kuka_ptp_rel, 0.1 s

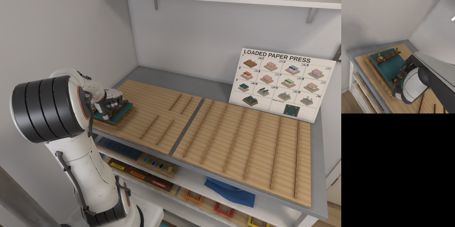R joints -43 -9 132 -41 26 42, 440 315 80, 4 2 -100, 92 38 4, 2, tips 23 49 154, 26 82 156, 9 64 90, -14 61 80, -31 59 73. Torso joints 444. Base. Camera -103 -316 742, 66 36 -66, 44 -90 -5

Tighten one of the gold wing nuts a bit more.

PTP_REL {A1 -2.07, A2 1.06, A3 -1.10, A4 -5.11, A5 5.50, A6 7.60}
GRIP(0.0)
SET_thumb({thumb_x 0.4, thumb_y 0.6, thumb_z -0.9})
